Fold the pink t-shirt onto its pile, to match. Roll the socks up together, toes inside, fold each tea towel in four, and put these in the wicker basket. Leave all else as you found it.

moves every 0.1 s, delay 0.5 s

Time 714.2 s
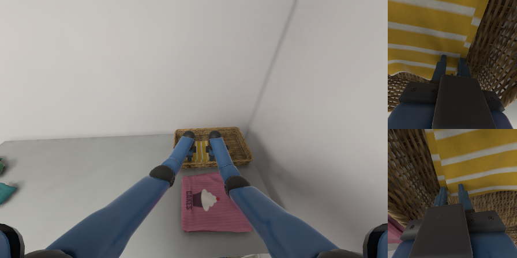C542 R530696390500600505499495600028e542631308 L491698391500600505501505400028e467621314 E500542

hold
R500500501
hold
hold
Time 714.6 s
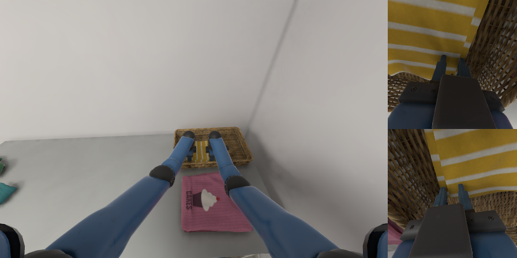C542 R530697390500600505499495600028e542631308 L491698391500600505501505400028e467621314 E500542

hold
R500502501
R500503501
R500503500
R500503500
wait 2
R500503500499501500497 L500504500499500500497
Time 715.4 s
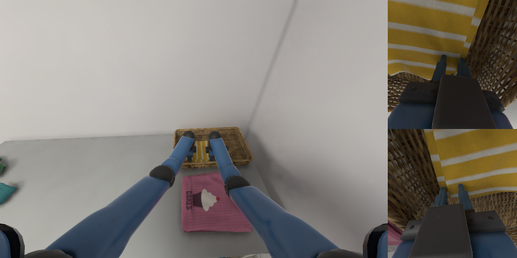C542 R530698390500600506499494600028e542631309 L491698391500600506501506400028e467621314 E500542

hold
R500504500
hold
R500504500500500500497
L500505499500500500497
R500503499499500500497
